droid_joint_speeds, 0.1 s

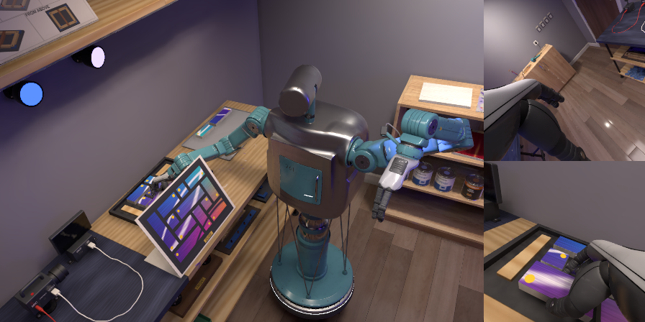R joints -3 41 22 106 14 -73 84, 441 -576 44, 45 8 -89, 18 -98 0, 29, tips 15 16 124, 15 76 125, 6 45 63. L joints 18 123 26 93 119 -85 16, 386 416 510, 0 0 -100, -100 0 0, 96, tips 15 12 123, 21 -106 124, 4 -106 125. Torso joints 313. Base. Camera 1155 610 1271, -58 -52 -63, -61 79 -9

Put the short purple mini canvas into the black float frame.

[0.00, -0.04, -0.03, -0.05, -0.04, 0.07, 0.00, 0.86, 0.000, 0.000, 0.000, 0.000, 0.000, 0.000, 0.000, 0.000, 0.000, 0.00, 0.00, 0.00, 0.00, 0.00, 0.00, 0.00, 0.00, 0.000, 0.000, 0.000, 0.000, 0.000, 0.000, 0.000, 0.000, 0.000, 0.000, 0.000, 0.000, 0.00]
